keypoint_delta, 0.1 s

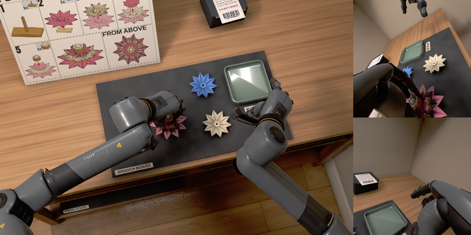R 238 1103 442, -17 89 41, 69 -19 70, 71, tips 17 -13 122, 29 105 124, 6 44 75, -13 40 67. L -9 1196 424, 3 100 2, -76 3 -65, 31, tips 17 -23 124, 26 -71 124, 6 -70 124, -13 -40 66. Camera 1280, 1 94 33, 100 -1 0

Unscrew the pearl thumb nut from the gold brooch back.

R500500500504500504498502497t500500500i500500500m500499500r500500500 L497498504499500515510500476t500500500i500500500m500500500r500500500
